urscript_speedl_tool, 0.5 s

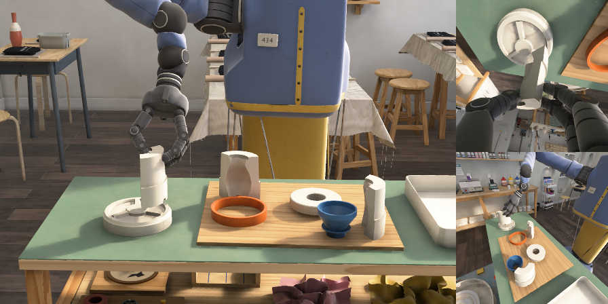R -164 491 1446, -11 74 -66, 99 14 -1, 28, tips 0 -25 176, 15 28 178, -15 23 178. Camera 664, 0 32 95, 100 -1 0

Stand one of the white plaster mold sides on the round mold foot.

speedl(in_tool([0.014, -0.007, 0.017, -0.01, 0.00, 0.01]), a=5)
rq_move(233)
set_thumb([0.000, 0.000, 0.000])
set_index([0.000, 0.000, 0.000])
set_middle([0.000, 0.000, 0.000])
